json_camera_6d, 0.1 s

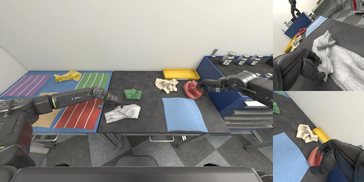R 408 2 576, 0 64 77, -18 -76 63, 44, tips 13 11 104, 18 67 105, 3 68 105, -11 68 102, -23 70 92. L -130 114 664, 1 64 77, -99 13 -10, 25, tips 12 -20 105, 20 -57 105, 5 -59 105, -9 -33 56, -18 -33 50. Base. Head 0 50. Camera 1396, 0 -64 -77
{"right": {"position": [0.408, 0.002, 0.576], "rotation": [-0.984, 0.137, -0.116, -0.179, -0.756, 0.629], "gripper": 0.044, "thumb": [0.013, 0.011, 0.104], "index": [0.018, 0.067, 0.105], "middle": [0.003, 0.068, 0.105], "ring": [-0.011, 0.068, 0.102], "little": [-0.023, 0.070, 0.092]}, "left": {"position": [-0.130, 0.114, 0.664], "rotation": [0.162, 0.757, -0.633, -0.987, 0.131, -0.095], "gripper": 0.025, "thumb": [0.012, -0.020, 0.105], "index": [0.020, -0.057, 0.105], "middle": [0.005, -0.059, 0.105], "ring": [-0.009, -0.033, 0.056], "little": [-0.018, -0.033, 0.050]}, "base": [0.000, 0.000, 0.000], "head": [-0.001, 0.874]}

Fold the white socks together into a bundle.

{"right": {"position": [0.407, 0.002, 0.576], "rotation": [-0.984, 0.137, -0.116, -0.179, -0.755, 0.630], "gripper": 0.045, "thumb": [0.013, 0.011, 0.104], "index": [0.018, 0.068, 0.105], "middle": [0.003, 0.068, 0.105], "ring": [-0.011, 0.069, 0.102], "little": [-0.023, 0.071, 0.092]}, "left": {"position": [-0.128, 0.117, 0.667], "rotation": [0.161, 0.758, -0.633, -0.987, 0.126, -0.100], "gripper": 0.016, "thumb": [0.012, -0.025, 0.105], "index": [0.020, -0.054, 0.106], "middle": [0.005, -0.054, 0.105], "ring": [-0.009, -0.033, 0.056], "little": [-0.017, -0.032, 0.050]}, "base": [0.000, 0.000, 0.000], "head": [0.001, 0.874]}
